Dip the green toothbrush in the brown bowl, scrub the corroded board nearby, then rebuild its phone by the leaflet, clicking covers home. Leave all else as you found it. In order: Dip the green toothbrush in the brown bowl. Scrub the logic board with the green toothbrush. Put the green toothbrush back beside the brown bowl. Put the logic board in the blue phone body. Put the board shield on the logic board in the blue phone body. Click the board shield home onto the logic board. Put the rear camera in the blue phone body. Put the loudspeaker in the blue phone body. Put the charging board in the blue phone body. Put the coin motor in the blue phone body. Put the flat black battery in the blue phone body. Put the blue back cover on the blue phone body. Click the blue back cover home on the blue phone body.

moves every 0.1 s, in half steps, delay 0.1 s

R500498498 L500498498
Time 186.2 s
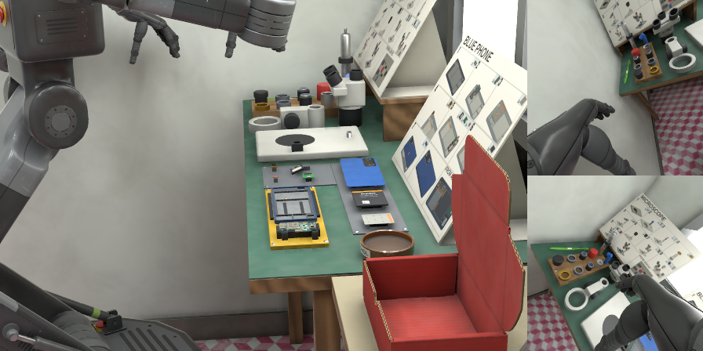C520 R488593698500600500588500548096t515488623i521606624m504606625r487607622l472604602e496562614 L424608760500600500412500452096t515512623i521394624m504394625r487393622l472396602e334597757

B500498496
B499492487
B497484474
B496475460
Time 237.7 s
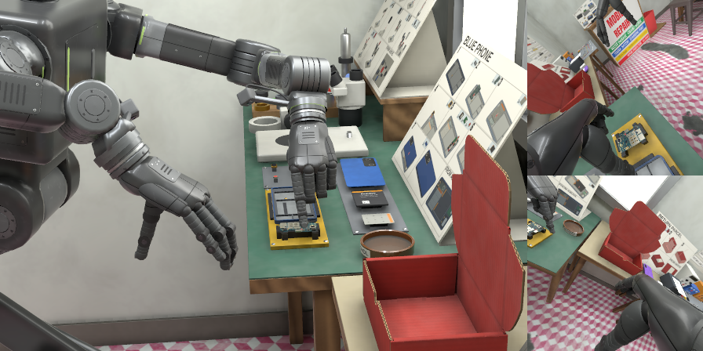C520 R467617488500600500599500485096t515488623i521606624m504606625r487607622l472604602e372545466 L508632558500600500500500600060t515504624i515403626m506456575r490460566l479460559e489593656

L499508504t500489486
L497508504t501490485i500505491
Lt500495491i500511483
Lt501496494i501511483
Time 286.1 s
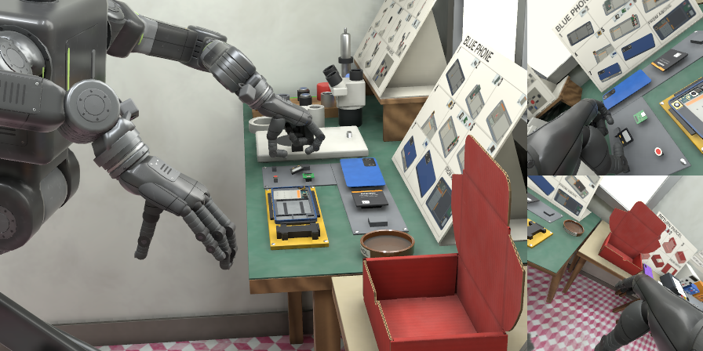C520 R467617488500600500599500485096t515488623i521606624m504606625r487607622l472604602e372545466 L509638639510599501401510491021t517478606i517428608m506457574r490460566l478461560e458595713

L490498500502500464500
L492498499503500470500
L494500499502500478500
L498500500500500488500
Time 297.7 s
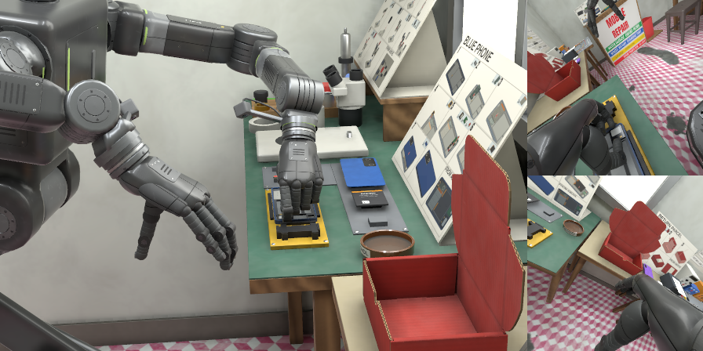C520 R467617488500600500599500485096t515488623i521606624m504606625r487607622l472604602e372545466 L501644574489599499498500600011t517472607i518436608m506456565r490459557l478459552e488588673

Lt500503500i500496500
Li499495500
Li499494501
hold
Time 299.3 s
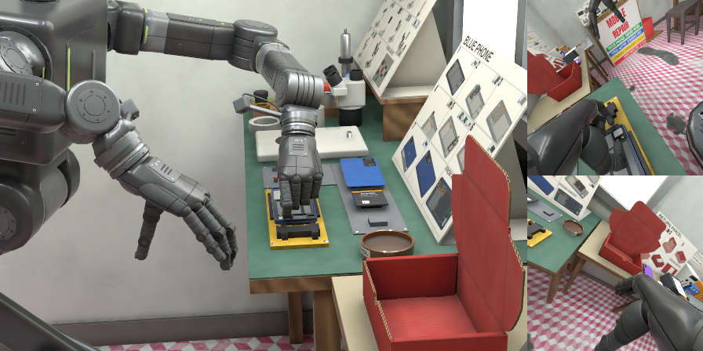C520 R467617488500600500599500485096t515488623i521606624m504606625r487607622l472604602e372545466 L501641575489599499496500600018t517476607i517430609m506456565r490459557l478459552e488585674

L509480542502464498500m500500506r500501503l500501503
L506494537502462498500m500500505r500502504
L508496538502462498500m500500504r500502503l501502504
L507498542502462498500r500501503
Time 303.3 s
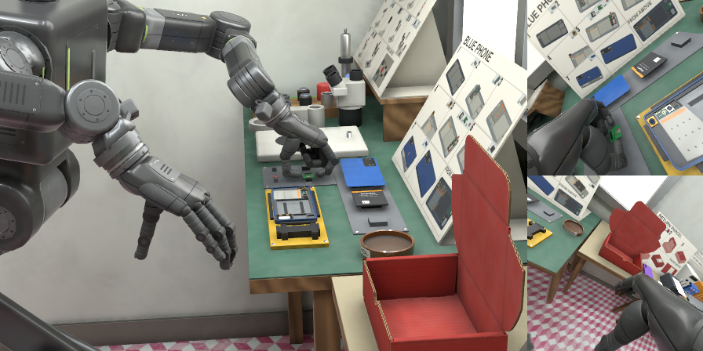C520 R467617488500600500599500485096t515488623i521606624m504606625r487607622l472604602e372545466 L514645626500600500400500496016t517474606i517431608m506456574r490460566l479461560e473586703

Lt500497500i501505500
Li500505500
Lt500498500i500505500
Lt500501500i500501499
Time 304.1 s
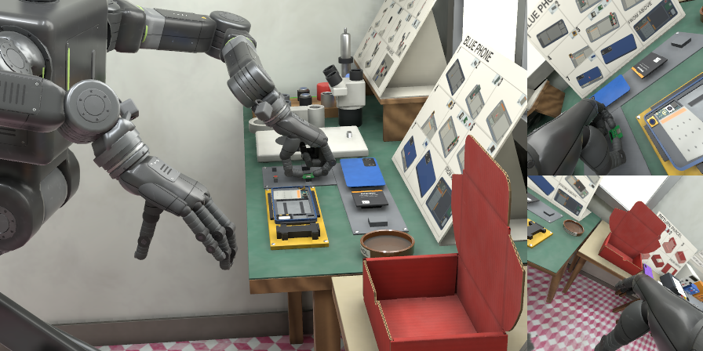C520 R467617488500600500599500485096t515488623i521606624m504606625r487607622l472604602e372545466 L514645626500600500400500496008t517470606i518438607m507456572r491460564l479461558e473586703

Lm500500497r500500497
Li501504499m500500497l500500498
Lm500500497r499500497l500500498
L500496502
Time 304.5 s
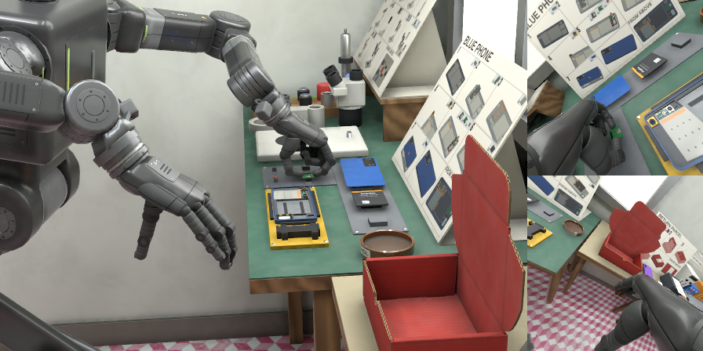C520 R467617488500600500599500485096t515488623i521606624m504606625r487607622l472604602e372545466 L514645626500600500400500496007t517469606i518438608m507456568r491460560l479460555e473586703

L500486502m500500497r500499498l500499498
L498472489
L495460467
L492462438m500499500r499498499l500499499
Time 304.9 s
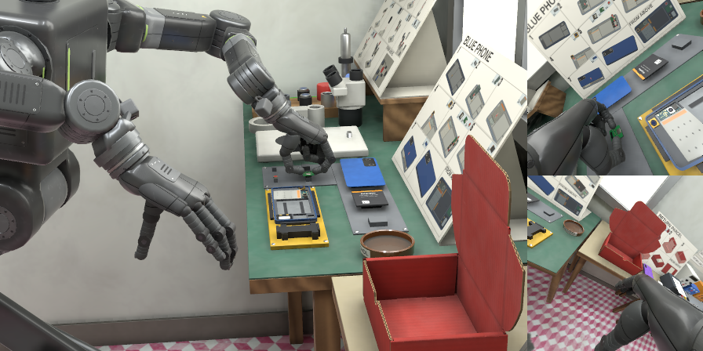C520 R467617488500600500599500485096t515488623i521606624m504606625r487607622l472604602e372545466 L514643626500600500400500495006t517469606i518439608m507456565r490459558l479460553e473585702

L490474413e549502423
L488488397e554506403
L487494393
L487498393500502500500
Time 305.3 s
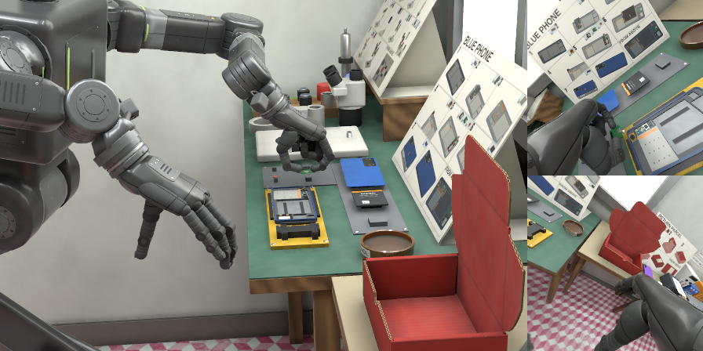C520 R467617488500600500599500485096t515488623i521606624m504606625r487607622l472604602e372545466 L512637611500600500400500496006t517469606i518439608m507455565r490458557l478459552e482585689

L487498395t501497498i501505498
L485500394e525510393
L485504394e517508391
L488512409t500498500i500502500e509510404
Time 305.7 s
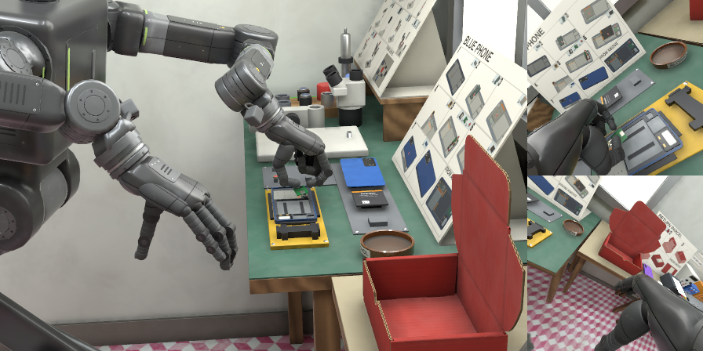C520 R467617488500600500599500485096t515488623i521606624m504606625r487607622l472604602e372545466 L510638590500600500400500496002t518466605i519443606m507455565r490458557l478459552e488589668

L489526429t499500502i499500502m500501510r500502509l501502508e500518427
L493526458t499497502i499503502
L497514483t500496501i500503501
Li501505500
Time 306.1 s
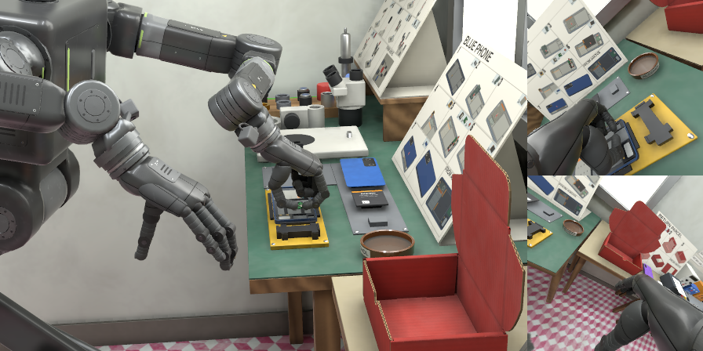C520 R467617488500600500599500485096t515488623i521606624m504606625r487607622l472604602e372545466 L508642575500600500400500496000t517464606i519445608m507456573r490460565l479461559e489591653

Lt500496500
L498494502t500504500i499493500
L498484500t500510501i498487500
L499474506t500514500i498484499
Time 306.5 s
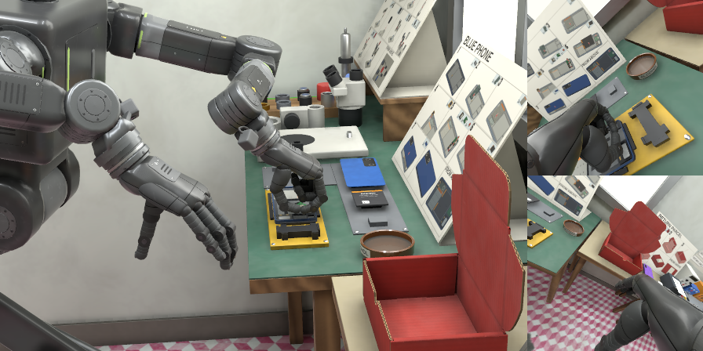C520 R467617488500600500599500485096t515488623i521606624m504606625r487607622l472604602e372545466 L508642575500600500400500496000t518461607i519447608m507456575r490459566l479461560e489591653

L500474526
L501480547i499495500
L500482561t499502500
L498484561
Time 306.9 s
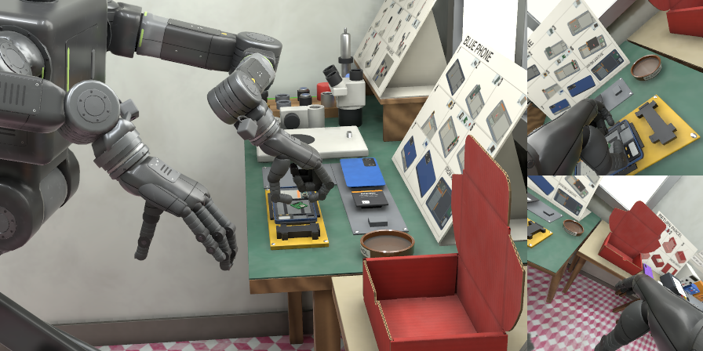C520 R467617488500600500599500485096t515488623i521606624m504606625r487607622l472604602e372545466 L508638578500600500400500496016t518475607i517431607m507456575r490459566l479461560e490590657

L500486553e498486548
L498490540
L500492522
L498496510
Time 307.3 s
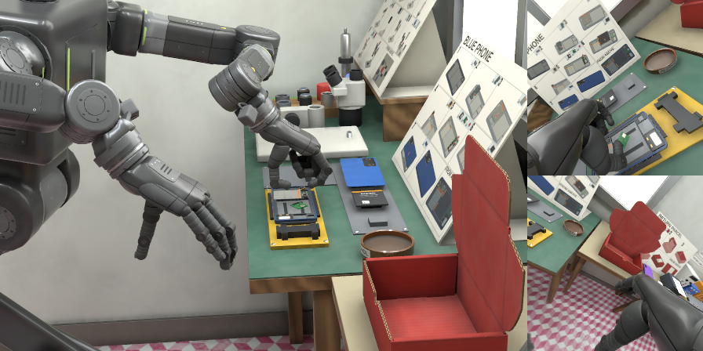C520 R467617488500600500599500485096t515488623i521606624m504606625r487607622l472604602e372545466 L508636588500600500400500496017t517475607i517431608m507456575r490459566l479461560e489588667

hold
hold
hold
L500502502500492500500t501496500i501504500
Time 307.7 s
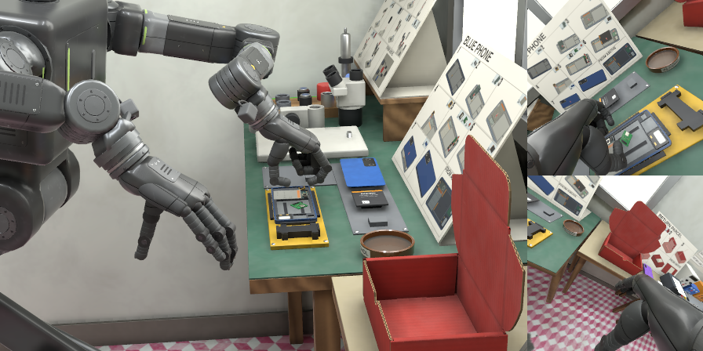C520 R467617488500600500599500485096t515488623i521606624m504606625r487607622l472604602e372545466 L508635589500600500400500496017t517475607i517431608m507456575r490459566l479461560e489587668

L498504502500482500500t501490500i501510500
L498508502500472500500t500493500i500502500
L498508502500468500500t500498499i500502499m500500498r500500498l500500498
L498510502500464500500i500504500m499500500r501500500l500501500e503500466
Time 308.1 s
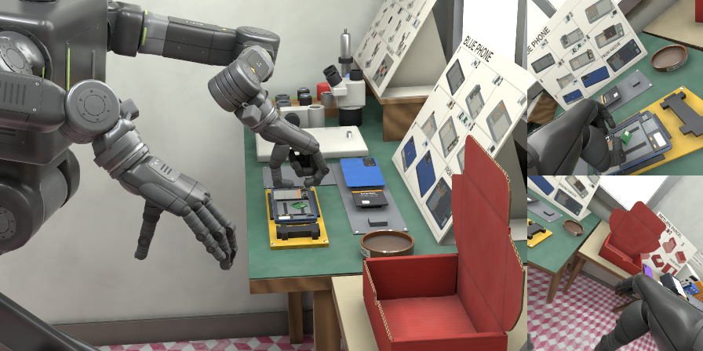C520 R467617488500600500599500485096t515488623i521606624m504606625r487607622l472604602e372545466 L508636589500600500401500486006t517468607i518438608m507456575r490459566l479461560e489589665

L498510502500464500500t500496500e506486464
L498510502500462498500t500498500m500500501r500500501l500500501e508480465
L498510502500464500500t500497500i500503500e508482465
L497510504500464500500t500498500e507482467
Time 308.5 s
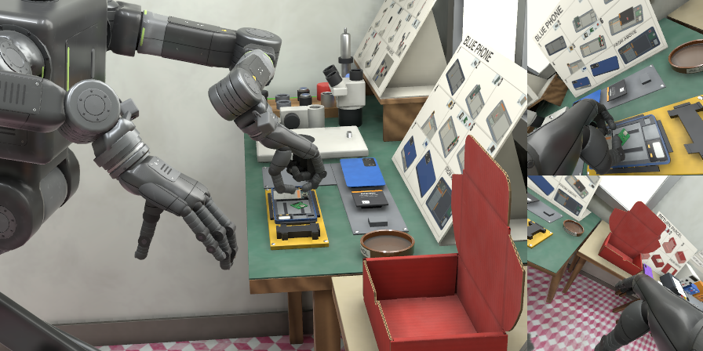C520 R467617488500600500599500485096t515488623i521606624m504606625r487607622l472604602e372545466 L508639589500600500407500463003t517466606i518441608m506456574r490460566l479461560e490588659

L499508504500468500500t500497500e505482470
L497508504500474500500t500501500i500502499e504486474
L498504502500480500500t501498498i501504498m500500498r500500498l501500498e503488480
Lt500501500i500501500m499500500r500501500l501500500
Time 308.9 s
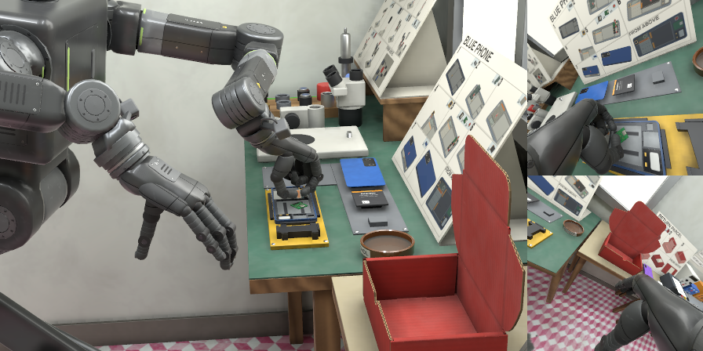C520 R467617488500600500599500485096t515488623i521606624m504606625r487607622l472604602e372545466 L507641590500600500417500444000t517464606i518443608m506456574r490460566l478461560e491585654

L500498502t500498499i500502499m500500499r500500499l500500499
Lt500499501i500498501m500500501r500500501l500500501
hold
hold
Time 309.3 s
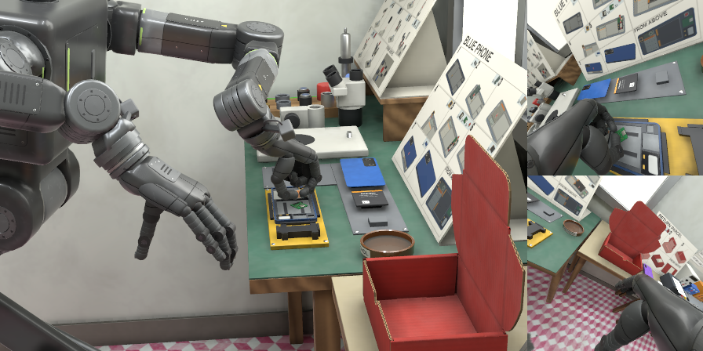C520 R467617488500600500599500485096t515488623i521606624m504606625r487607622l472604602e372545466 L507641590500600500420500440000t518463606i519445607m506456573r490460565l479461559e491584653

L498504502e501496494
L498510502e501492494
L500512502e501488492
L500508502e501488494
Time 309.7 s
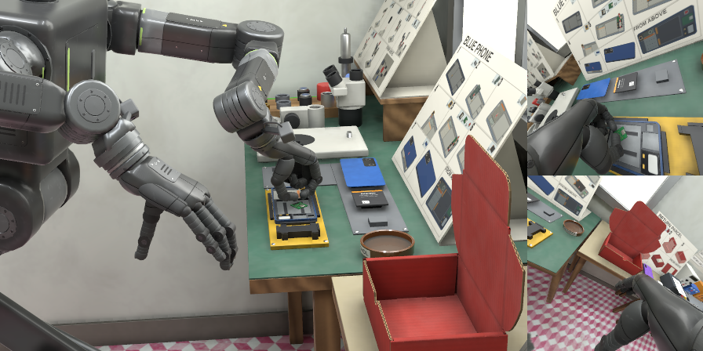C520 R467617488500600500599500485096t515488623i521606624m504606625r487607622l472604602e372545466 L507642590500600500420500440000t518463606i519443608m506456574r490460566l479461560e491584652

L500504502e501492494
hold
hold
hold
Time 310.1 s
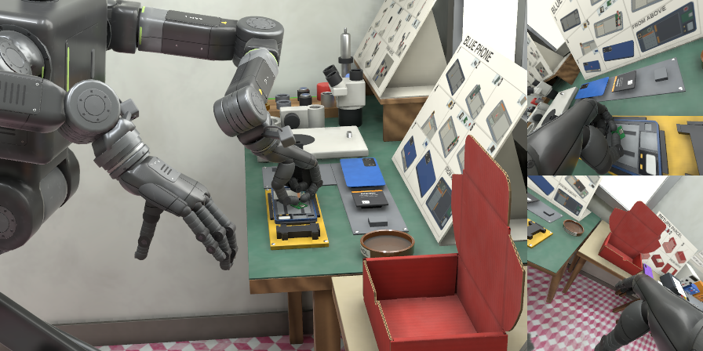C520 R467617488500600500599500485096t515488623i521606624m504606625r487607622l472604602e372545466 L507644590500600500420500440000t518463606i519443608m506456574r490460566l479461560e491582652

L500500502
L500504502
L500510502
L498512502
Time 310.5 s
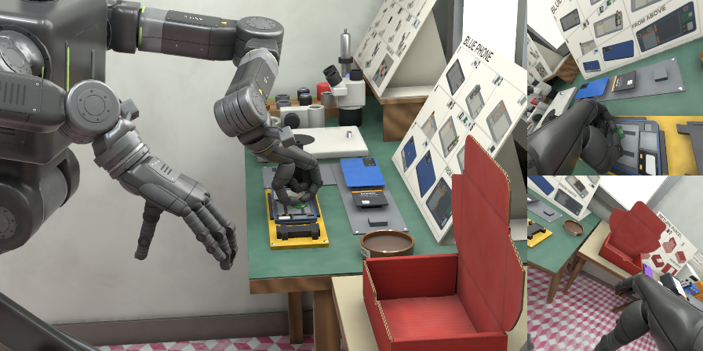C520 R467617488500600500599500485096t515488623i521606624m504606625r487607622l472604602e372545466 L507644590500600500420500440000t518463606i519443608m506456574r490460566l479461560e491582652

L498498502
Li499499500
hold
hold
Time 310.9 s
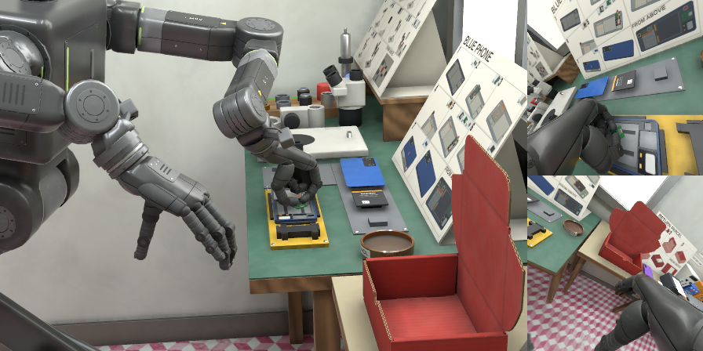C520 R467617488500600500599500485096t515488623i521606624m504606625r487607622l472604602e372545466 L507644590500600500420500440000t518463606i519443608m506456574r490460566l479461560e491582652

hold
hold
hold
hold
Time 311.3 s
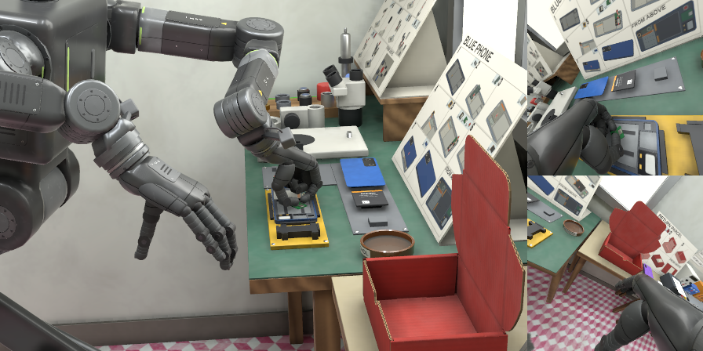C520 R467617488500600500599500485096t515488623i521606624m504606625r487607622l472604602e372545466 L507644590500600500420500440000t518463606i518443607m506456574r490460566l479461560e491582652

hold
hold
L498500502500498500500
L496500499500496500500e501496492
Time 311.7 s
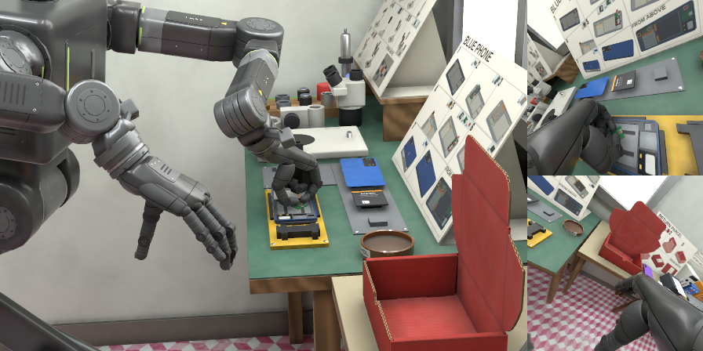C520 R467617488500600500599500485096t515488623i521606624m504606625r487607622l472604602e372545466 L507644590500600500420500440000t518463606i518443607m506456574r490460566l479461560e491582652

L494500497500492500500e502490486
L494500497500490500500e501486482
L493498495500488500500e501488480
L491498494500488500500t499501501e501488480
